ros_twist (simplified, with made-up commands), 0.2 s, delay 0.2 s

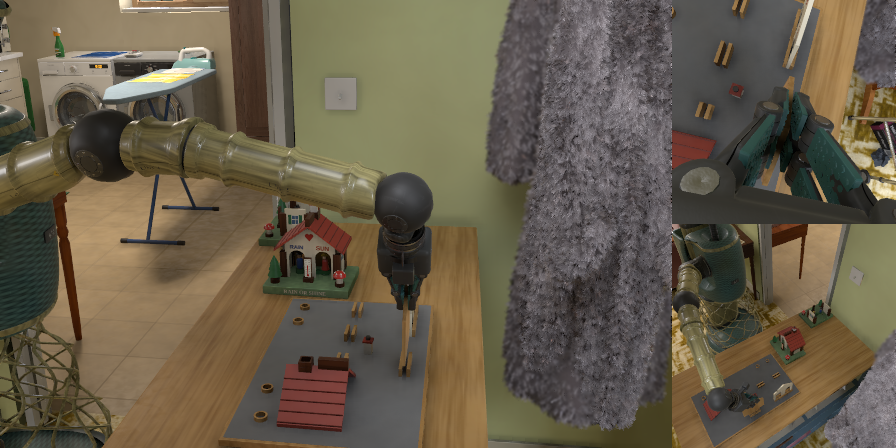R 984 -445 954, 7 53 -85, 99 -13 0, 5. Camera 901 -1570 1469, -3 94 -33, 100 2 -2

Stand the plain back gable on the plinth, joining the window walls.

twist: {linear: {x: 0.000, y: 0.003, z: 0.004}, angular: {x: 0.00, y: 0.00, z: 0.00}}
gripper: {position: 0.000}
